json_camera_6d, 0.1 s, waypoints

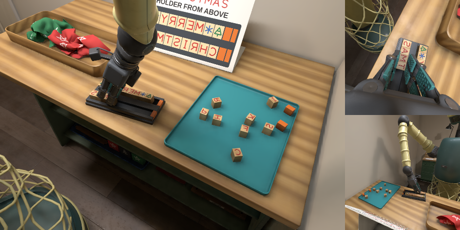R -182 -64 701, -46 47 75, 36 -67 65, 23. Base. Camera 523, 1 -69 -73
{"arm": {"position": [-0.182, -0.064, 0.701], "rotation": [-0.811, -0.569, -0.139, 0.361, -0.673, 0.646], "gripper": 0.023}, "base": [0.000, 0.000, 0.000]}

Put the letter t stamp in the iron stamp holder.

{"arm": {"position": [-0.183, -0.064, 0.702], "rotation": [-0.809, -0.571, -0.138, 0.364, -0.671, 0.646], "gripper": 0.035}, "base": [0.000, 0.000, 0.001]}
